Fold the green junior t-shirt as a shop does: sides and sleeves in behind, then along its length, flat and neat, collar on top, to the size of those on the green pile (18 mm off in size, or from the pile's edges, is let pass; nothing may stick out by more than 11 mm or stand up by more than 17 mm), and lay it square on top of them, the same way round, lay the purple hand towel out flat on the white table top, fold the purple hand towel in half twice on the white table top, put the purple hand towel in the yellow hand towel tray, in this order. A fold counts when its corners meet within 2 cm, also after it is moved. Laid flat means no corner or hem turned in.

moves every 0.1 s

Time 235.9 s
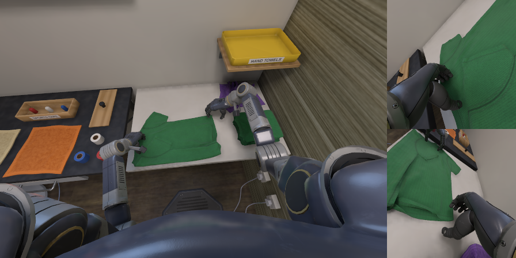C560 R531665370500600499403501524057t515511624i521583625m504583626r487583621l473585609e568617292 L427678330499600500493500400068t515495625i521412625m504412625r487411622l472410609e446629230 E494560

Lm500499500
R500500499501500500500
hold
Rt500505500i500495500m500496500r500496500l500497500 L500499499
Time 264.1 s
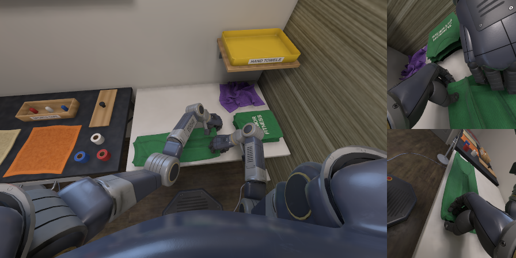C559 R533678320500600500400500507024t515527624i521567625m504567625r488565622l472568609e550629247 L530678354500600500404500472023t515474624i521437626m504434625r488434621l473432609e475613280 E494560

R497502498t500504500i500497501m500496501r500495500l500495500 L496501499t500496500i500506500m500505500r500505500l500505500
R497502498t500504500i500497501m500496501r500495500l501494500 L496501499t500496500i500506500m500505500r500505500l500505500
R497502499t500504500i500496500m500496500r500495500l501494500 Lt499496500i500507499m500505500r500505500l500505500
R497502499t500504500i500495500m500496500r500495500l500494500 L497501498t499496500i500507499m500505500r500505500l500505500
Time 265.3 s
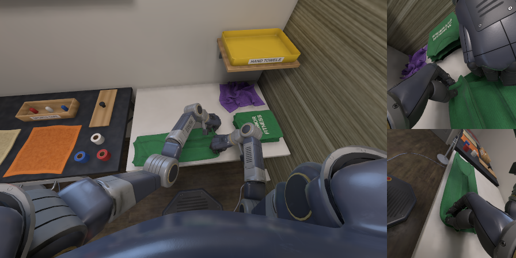C559 R532678321500600500400500507000t515538626i521553626m504552625r488547622l472549609e550629247 L528678354500600501404500472000t515465625i523450625m504449626r487452622l472450609e474613280 E494560

Rt500504499i500498499m500495500 Lt506455473i494526486m501514492
Rt500506498i499496499m500499500 Li492523488
Rt502525491i498487495m501496497 Lt508456474i494525486
Rt505540480i497478490m501492495 Lm500514493
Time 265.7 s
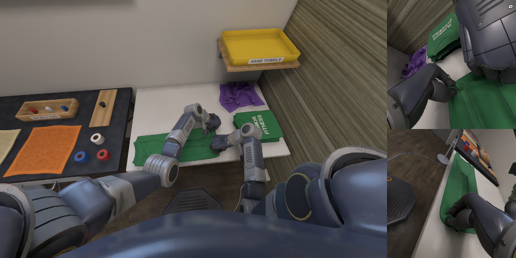C559 R532678320500600500400500507000t515538626i521552626m504550625r488547622l472549609e550629247 L528678354500600501404500472000t514463624i522451625m506449625r487453622l472451609e474613280 E494560

Rt507549470i497472485m501488493
hold
Ri496473486
hold
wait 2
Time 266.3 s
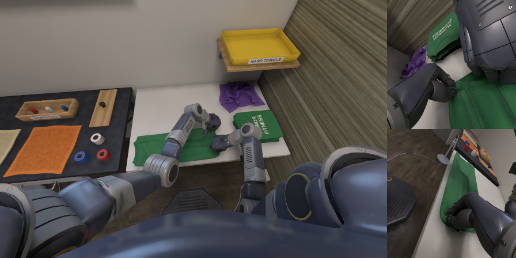C559 R532678320500600500400500507000t514541625i522552626m503551625r488547622l472549609e550629247 L528678354500600501404500472000t513462624i522451625m504449626r487453622l472451609e474613280 E494560

R499491498 L498490498500500499500
R498481498500500499500 L496480498500500498500
R495476499 L495476498500500497500
R492476498500500498500 L493477498500500497500e501503495
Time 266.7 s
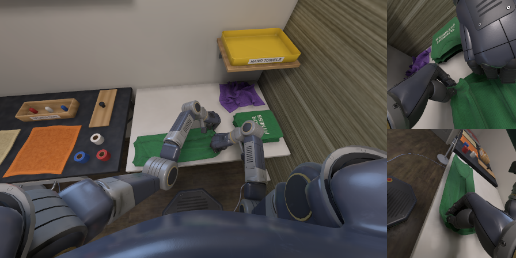C560 R531671320501600500400501507000t513542625i522552626m503551625r488547622l472549609e550629247 L527671354503600501404503472000t514462624i522450625m504449626r487453622l472451609e473615277 E494560

R490477497t508544472 L490478497500500497500e500503494
R489479497500500499500 L488478497500500497500
R486480497500500499500 L486479498500500497500
R484480497500500499500 L484480497500500497500
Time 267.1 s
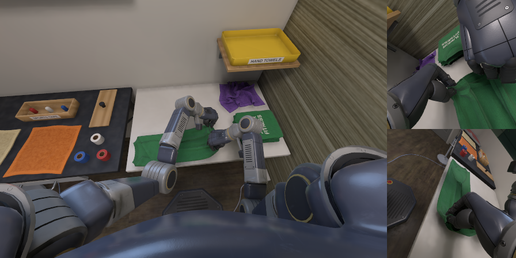C559 R526662319503600500400503508000t513542624i522552626m503552625r488547622l472549609e550629248 L522662353508600501404508472000t514462624i522450625m504449626r487453622l472451609e472617275 E494560

R483480497500500499500 L482481496500500497500
R481481496500500498500 L480482496500500497500
R479483496 L478482496501500497500
R477483496501500499500 L477483496501500497500
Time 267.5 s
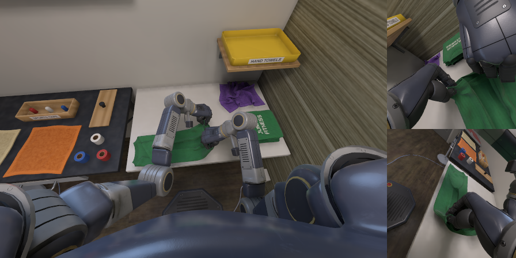C560 R518654318506600500400506508000t513542624i522552626m503552625r488547622l472549609e551630250 L514654352512599502405512472000t514462624i522450625m504449626r487453622l472451609e469619273 E494560

R476484496 L476485496500500497500
R477487496500500499500 L476486496500500497500
R485492497 L485492497
hold
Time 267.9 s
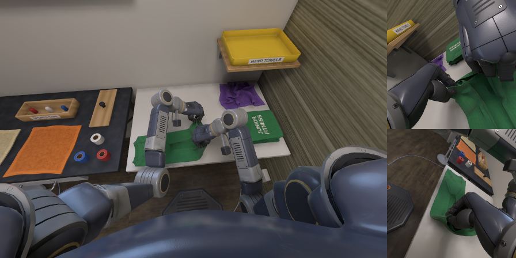C560 R509648317507600501401507508000t513542624i522552626m503552625r488547622l472549609e552630253 L505648350516599502405516472000t514462624i522450626m504449626r487453622l472451609e466621272 E494560

Li495527485
Lm501515492
hold
hold
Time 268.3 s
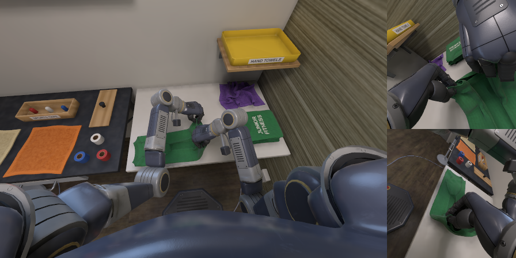C560 R509648317507600501401507508000t513542624i522552626m503552625r488547622l472549609e552630253 L505648350516599502405516472000t513462624i522450626m504450626r487453622l472451609e466621272 E494560

hold
hold
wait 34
R488495497 L488494497500500498500
R477490495500500499500 L477490495500500497500
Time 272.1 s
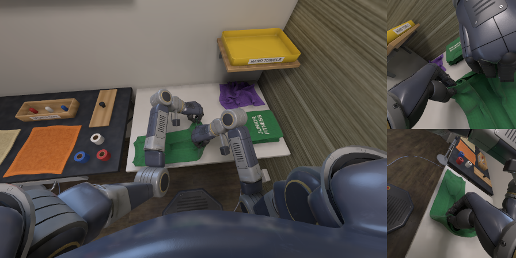C560 R507648316507600500401507508000t513542624i522552626m503552625r488547622l472549609e552630254 L503647350517599502405517472000t513462624i522450626m504450626r487453622l472451609e465621272 E494560

R472489495501500498500 L471489495500500497500
R470490495e502499519 L469491494500500497500
R468492494500500499500e502498521 L468492494500500497500
R469494494500500499500e498497521 L468494494500500497500
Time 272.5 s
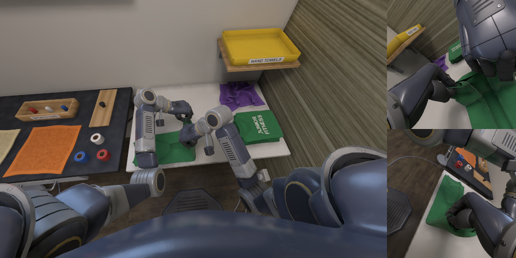C560 R495643314510600501401510508000t514542624i522552626m503552625r488547622l472549609e553629262 L491643348522598503406522472000t513462624i522450626m504450626r487453622l472451609e462622271 E494560

R469495494500500499500 L468496494500500497500
R468497494500500499500 L468498494500500497500
R468499494500500499500 L468499495500500497500
R469502494501500499500 L468501495500500497500e494498505
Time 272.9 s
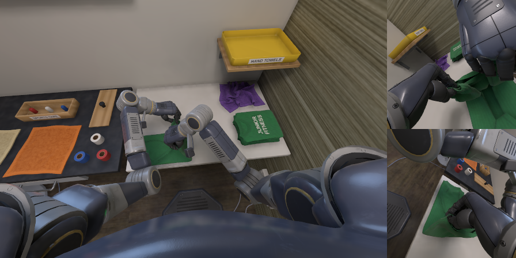C560 R481642312512599501401512507000t514542624i522552626m503552625r488547622l472549609e550628271 L477642346526596503408526472000t513462624i522450626m504450626r487453622l472451609e458623272 E494560

R470503494501500499500 L469503494500501497500e495498505
R471504495500500499500 L471505494501501497500
R472507495500500499500 L472507495500500497500t508457474
R472508495 L472508495500500497500
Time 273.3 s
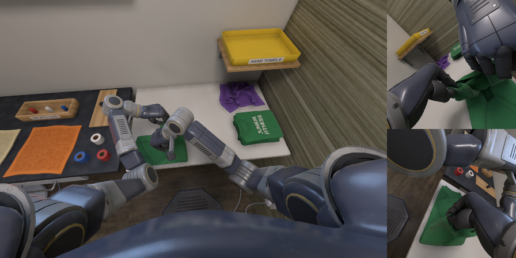C560 R468645310514599501401514507000t514543624i522552626m503552625r488547622l472549609e546625278 L463645344531595503409531473000t513462624i522450626m504449626r487453622l472451609e455622273 E494560

R474510495501500499500 L474509495500500497500
R476512495 L476512495500500497500
R478513495500500499500 L477513496500500497500
R479514496 L479514496501500497500
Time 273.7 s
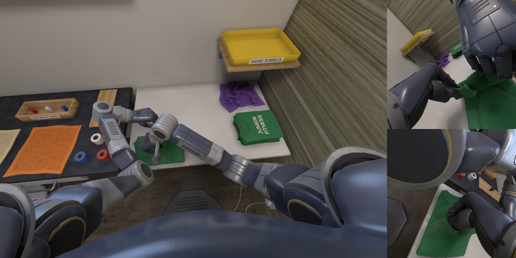C560 R457650309517599502402516507000t514543624i522552626m503552625r488547622l472549609e540623282 L452650342537593503411536473000t513462624i522450626m504449626r487453622l472451609e451622275 E494560

R481515496 L481516496501500497500
R484516496501500499500 L483517496500500498500
R486518497 L485518497500500498500
R488519498500500499500 L488519498501500497500
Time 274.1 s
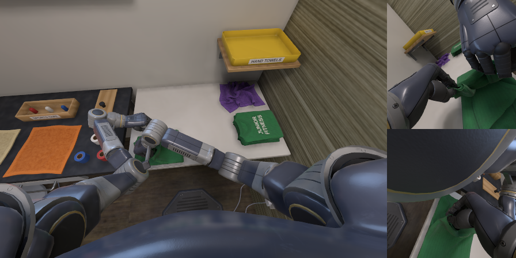C560 R449658307518598502402518508000t514543624i522552626m503552625r488547622l472549609e536621284 L445658341541591504412540473000t513462624i522450626m504449626r487453622l472451609e446621277 E494560

R491520498500500499500 L490520498501500497500
R493521497 L492521498500500497500
R495521498501500499500 L495521498500500497500
R498520498 L498519498
